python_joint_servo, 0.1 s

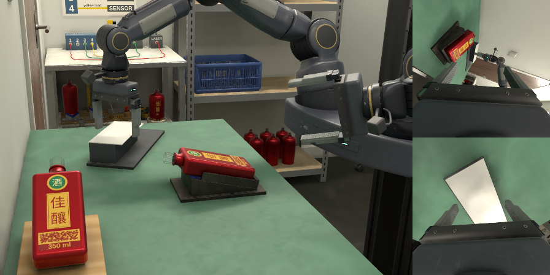R joints 7 59 4 55 -25 66 -25, 635 -268 893, 0 0 -100, 50 -86 0, 110. L joints 94 60 82 134 -3 11 12, 413 176 1021, 62 -75 -24, 29 -7 95, 110. Torso joints 540. Base. Camera 1059 929 1291, -47 -82 -32, -87 49 2
right.servo_j([0.127, 1.029, 0.070, 0.959, -0.445, 1.153, -0.437])
right.gripper.move(0.110)
left.servo_j([1.646, 1.052, 1.434, 2.337, -0.060, 0.188, 0.202])
left.gripper.move(0.110)
torso.move(0.540)
base.move(0.000, 0.000, 0.000)

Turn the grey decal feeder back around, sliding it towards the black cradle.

right.servo_j([0.144, 1.051, 0.089, 0.962, -0.469, 1.133, -0.409])
left.servo_j([1.645, 1.053, 1.433, 2.338, -0.061, 0.188, 0.201])
